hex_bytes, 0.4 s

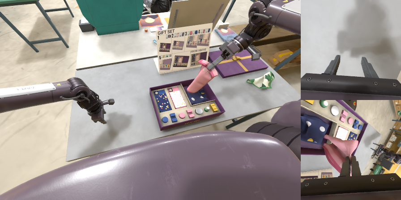R 299 408 422, -63 74 -24, -51 -62 -60, 4. L -278 644 247, 0 100 0, 24 0 -97, 55. Base. Head -14 60. Camera 691, 0 87 50, 100 0 0

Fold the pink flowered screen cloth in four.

7EC80B83C68170FB0BFFF800800800800800800802800800800800800
